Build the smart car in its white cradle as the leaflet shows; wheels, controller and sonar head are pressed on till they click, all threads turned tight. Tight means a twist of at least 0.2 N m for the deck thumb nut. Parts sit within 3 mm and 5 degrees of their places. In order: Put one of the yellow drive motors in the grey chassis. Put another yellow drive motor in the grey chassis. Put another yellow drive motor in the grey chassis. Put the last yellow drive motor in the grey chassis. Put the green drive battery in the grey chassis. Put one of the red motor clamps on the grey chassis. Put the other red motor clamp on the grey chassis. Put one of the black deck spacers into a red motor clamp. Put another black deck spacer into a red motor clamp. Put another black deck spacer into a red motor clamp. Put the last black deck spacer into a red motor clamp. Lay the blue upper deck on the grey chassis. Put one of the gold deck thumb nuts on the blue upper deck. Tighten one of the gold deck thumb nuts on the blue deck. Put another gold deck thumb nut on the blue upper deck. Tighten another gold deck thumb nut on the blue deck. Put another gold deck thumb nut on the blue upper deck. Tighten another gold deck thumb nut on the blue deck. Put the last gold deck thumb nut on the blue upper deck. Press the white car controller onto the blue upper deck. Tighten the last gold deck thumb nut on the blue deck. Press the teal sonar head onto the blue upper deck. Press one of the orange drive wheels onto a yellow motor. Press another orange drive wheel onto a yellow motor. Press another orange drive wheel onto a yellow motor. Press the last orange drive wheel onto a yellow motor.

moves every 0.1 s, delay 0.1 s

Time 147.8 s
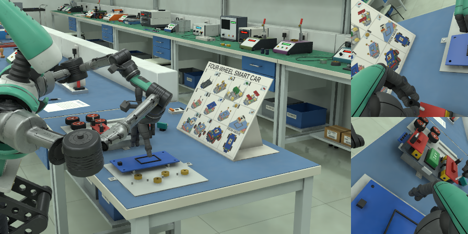C516 R470627625499600499455500589096t515488623i524606624m507606626r490540566l479540559e439599538 L473613681501600495406503534004t515463624i524443626m506445625r490457556l478458551e394585753

R500500500
hold
hold
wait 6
L500504500t501487496i498510496m500504498
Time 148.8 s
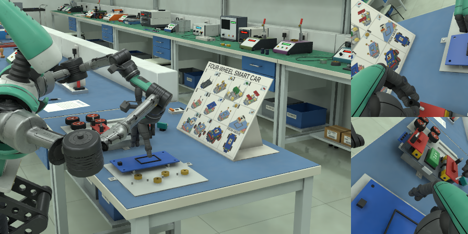C516 R470627625499600499455500589096t515488623i524606624m507606626r490540566l479540559e439599538 L473613681501600495406503534004t515463624i524443626m506445625r490457556l478458551e394585753

L500509500
L500513500
L500514500500500501500
L500511500
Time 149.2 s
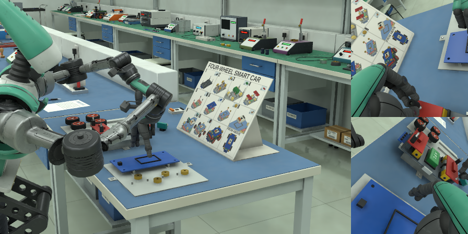C516 R470627625499600499455500589096t515488623i524606624m507606626r490540566l479540559e439599538 L473617681501600495406503534004t515464625i524444626m506445625r490457556l478458551e393586753

L500507500
hold
hold
hold
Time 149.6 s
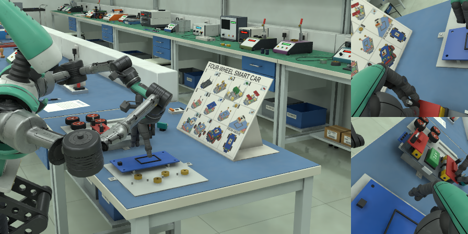C516 R470627625499600499455500589096t515488623i524606624m507606626r490540566l479540559e439599538 L473619681500600495406502534004t515464625i524444626m506444625r490457556l478458551e393588753

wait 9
Lt503487496
hold
hold
hold
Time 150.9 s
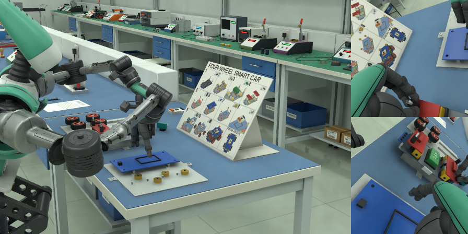C516 R470627625499600499455500589096t515488623i524606624m507606626r490540566l479540559e439599538 L473619681500600495406502534004t515464625i524444626m506445625r490457556l478458551e393588753

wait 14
Lt502486495m500503499
hold
hold
hold
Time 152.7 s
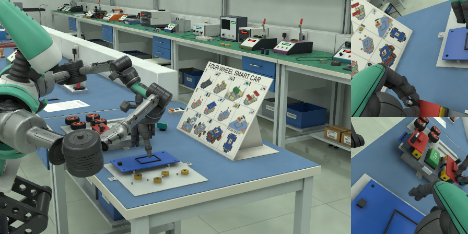C516 R470627625499600499455500589096t515488623i524606624m507606626r490540566l479540559e439599538 L473619681500600495406502534004t515463624i524444626m506444625r490457556l478458551e393588753

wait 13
Rt500498499i500503499m500501499
Rt500491496i499511494m499507496r500500509l500500502
Rt499483491i498518489m498514492r497517537l500502523
Rt499480486i498518487m498520486r496557547l495529544
